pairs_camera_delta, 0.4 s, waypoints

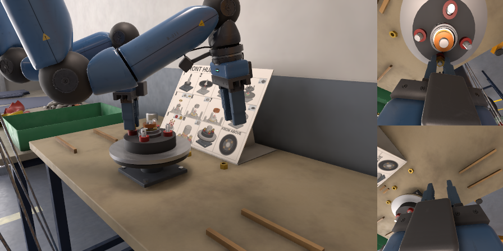R 102 -20 650, 17 94 30, 27 25 -93, 34. L -154 -5 797, 3 96 26, -18 26 -95, 20. Base. Camera 341, -2 -96 -26

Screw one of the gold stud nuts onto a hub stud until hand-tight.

L: position x=+0 y=-1 z=+0 rotation rx=+1.1 ry=+48.0 rz=+13.2 grip=-20 | base forward=+0 left=+0 turn_left=+0.0
